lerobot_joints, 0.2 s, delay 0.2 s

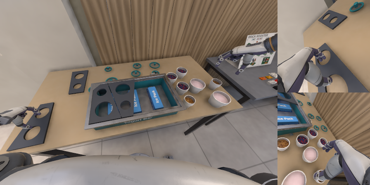R joints 113 73 -103 80 118 -70 -40, 560 -439 237, 0 0 -100, 71 71 0, 80, tips 15 -1 125, 24 95 126, 7 94 125, -10 40 66, -22 39 60. L joints 50 122 -90 113 91 -14 7, 291 601 41, 0 0 -100, -97 -23 0, 62, tips 15 -8 125, 23 -85 126, 7 -85 125, -10 -40 66, -21 -40 59. Torso joints 612. Base. Camera 126 5 537, 62 4 -78, 6 -100 0
{"right_j1.pos": 113.1, "right_j2.pos": 72.8, "right_j3.pos": -103.2, "right_j4.pos": 80.5, "right_j5.pos": 118.0, "right_j6.pos": -70.4, "right_j7.pos": -39.7, "right_grip.pos": 83, "right_thumb_x.pos": 14.6, "right_thumb_y.pos": -0.5, "right_thumb_z.pos": 124.5, "right_index_x.pos": 23.5, "right_index_y.pos": 94.5, "right_index_z.pos": 125.5, "right_middle_x.pos": 6.7, "right_middle_y.pos": 93.8, "right_middle_z.pos": 125.4, "right_ring_x.pos": -9.7, "right_ring_y.pos": 40.4, "right_ring_z.pos": 65.7, "right_little_x.pos": -21.6, "right_little_y.pos": 39.5, "right_little_z.pos": 59.5, "left_j1.pos": 50.3, "left_j2.pos": 122.0, "left_j3.pos": -90.0, "left_j4.pos": 113.3, "left_j5.pos": 91.4, "left_j6.pos": -14.1, "left_j7.pos": 7.4, "left_grip.pos": 65, "left_thumb_x.pos": 15.1, "left_thumb_y.pos": -8.0, "left_thumb_z.pos": 124.5, "left_index_x.pos": 23.3, "left_index_y.pos": -85.2, "left_index_z.pos": 125.6, "left_middle_x.pos": 6.9, "left_middle_y.pos": -85.4, "left_middle_z.pos": 125.4, "left_ring_x.pos": -10.2, "left_ring_y.pos": -40.1, "left_ring_z.pos": 65.8, "left_little_x.pos": -21.2, "left_little_y.pos": -39.5, "left_little_z.pos": 59.0, "t1.pos": 612.0, "forward.pos": 0.0, "left.pos": 0.0, "turn_left.pos": 0.0}

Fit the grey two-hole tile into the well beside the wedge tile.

{"right_j1.pos": 113.1, "right_j2.pos": 72.7, "right_j3.pos": -103.2, "right_j4.pos": 80.5, "right_j5.pos": 118.0, "right_j6.pos": -70.5, "right_j7.pos": -39.7, "right_grip.pos": 82, "right_thumb_x.pos": 14.7, "right_thumb_y.pos": -0.2, "right_thumb_z.pos": 124.6, "right_index_x.pos": 23.3, "right_index_y.pos": 94.5, "right_index_z.pos": 125.4, "right_middle_x.pos": 6.6, "right_middle_y.pos": 93.5, "right_middle_z.pos": 125.5, "right_ring_x.pos": -9.5, "right_ring_y.pos": 40.3, "right_ring_z.pos": 64.9, "right_little_x.pos": -21.2, "right_little_y.pos": 39.5, "right_little_z.pos": 58.9, "left_j1.pos": 49.7, "left_j2.pos": 121.4, "left_j3.pos": -90.3, "left_j4.pos": 112.9, "left_j5.pos": 89.0, "left_j6.pos": -13.2, "left_j7.pos": 10.0, "left_grip.pos": 65, "left_thumb_x.pos": 15.1, "left_thumb_y.pos": -7.8, "left_thumb_z.pos": 124.5, "left_index_x.pos": 23.3, "left_index_y.pos": -85.4, "left_index_z.pos": 125.6, "left_middle_x.pos": 6.9, "left_middle_y.pos": -85.6, "left_middle_z.pos": 125.4, "left_ring_x.pos": -10.3, "left_ring_y.pos": -40.0, "left_ring_z.pos": 65.8, "left_little_x.pos": -20.9, "left_little_y.pos": -39.5, "left_little_z.pos": 59.0, "t1.pos": 612.0, "forward.pos": 0.1, "left.pos": -0.1, "turn_left.pos": 0.0}
